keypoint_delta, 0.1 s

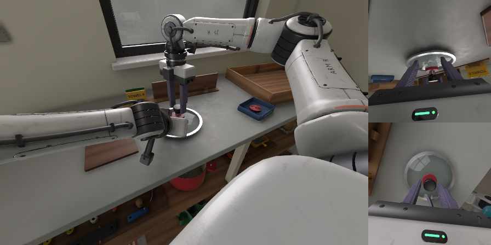R -25 297 461, 0 100 0, 69 0 -73, 52. L -38 342 387, 14 69 71, -98 0 19, 70. Camera 378, 0 63 77, 100 0 0

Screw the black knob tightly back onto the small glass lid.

R500501501481500471518500529 L500509501500504496500503496
